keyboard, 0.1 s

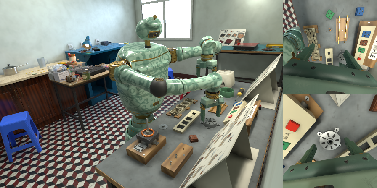R 339 531 856, -1 100 -1, -94 -1 -35, 92. L 367 376 1049, 1 100 0, 58 0 -82, 96. Base. Camera 581, -3 39 92, 100 8 0

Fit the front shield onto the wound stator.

R> a1 f8 w1
